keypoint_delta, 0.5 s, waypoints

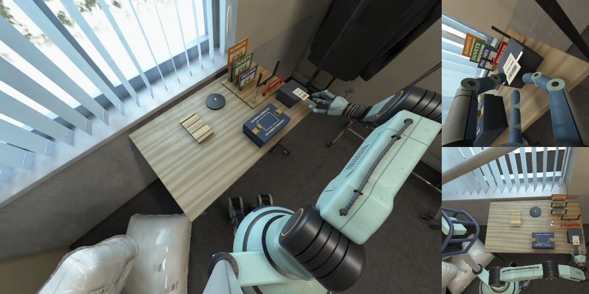R 491 604 554, -62 35 70, 22 94 -27, 33, tips 0 -26 146, 20 11 146, -20 12 146. Base. Camera 691, 0 91 42, 100 0 0

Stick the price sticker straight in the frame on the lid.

R477523524499497496489470509t500508500i492495500m507496500 B500500500
